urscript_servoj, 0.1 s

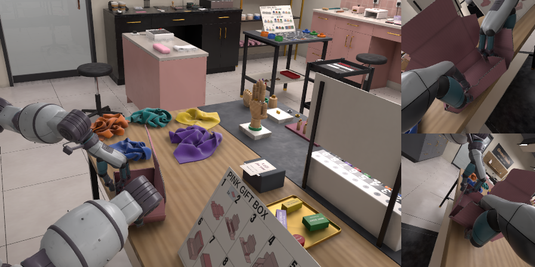R joints 7 35 -14 110 70 -66 -58, 490 -171 38, 13 15 -98, 25 95 18, 7, tips 23 51 147, 30 74 150, 6 82 151. L joints 23 35 -51 123 13 -72 37, 465 25 52, 0 0 -100, -91 42 0, 0, tips 23 -51 152, 29 -70 152, 5 -65 153. Torso joints 565. Base. Camera 222 -1067 794, 42 80 -44, 89 -45 3
servoj([0.1301, 0.6044, -0.2512, 1.9257, 1.2147, -1.1602, -1.0182]) # right
rq_move(241) # right
set_thumb([0.023, 0.051, 0.147]) # right
set_index([0.030, 0.074, 0.150]) # right
set_middle([0.006, 0.082, 0.151]) # right
servoj([0.3935, 0.6086, -0.8917, 2.1509, 0.2199, -1.2507, 0.6388]) # left
rq_move(255) # left
set_thumb([0.023, -0.051, 0.152]) # left
set_index([0.029, -0.070, 0.152]) # left
set_middle([0.005, -0.065, 0.153]) # left
set_torso([0.565])
set_base([0.000, 0.000, 0.0000])

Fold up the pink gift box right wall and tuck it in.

servoj([0.1432, 0.5976, -0.2599, 1.9278, 1.2044, -1.1631, -1.0062]) # right
rq_move(245) # right
set_thumb([0.023, 0.048, 0.149]) # right
set_index([0.030, 0.075, 0.152]) # right
set_middle([0.006, 0.079, 0.152]) # right
servoj([0.3898, 0.6049, -0.8981, 2.1348, 0.2146, -1.2403, 0.6363]) # left
set_thumb([0.026, -0.085, 0.136]) # left
set_index([0.029, -0.054, 0.146]) # left
set_middle([0.006, -0.056, 0.148]) # left
set_torso([0.564])
set_base([0.000, 0.000, -0.0004])
